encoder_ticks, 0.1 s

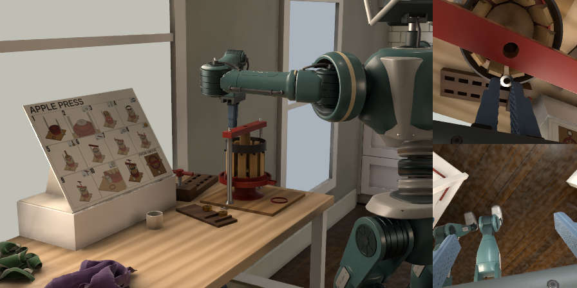R joints 130 68 -122 122 -75 87 -131, 370 -295 275, 1 1 -100, 0 -100 -1, 110. L joints 93 56 -86 91 -90 96 -96, 500 327 252, 2 3 -100, -75 66 0, 13. Torso joints 422. Base. Camera -1296 1006 601, 92 -32 -21, -33 -94 0
3524,2822,656,3431,1189,3034,559,110,3103,2685,1068,3080,1019,3142,951,13,422,0,0,2048

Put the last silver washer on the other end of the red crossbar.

3524,2822,656,3431,1189,3034,559,110,3115,2588,1077,3023,1024,3161,985,11,422,0,0,2048
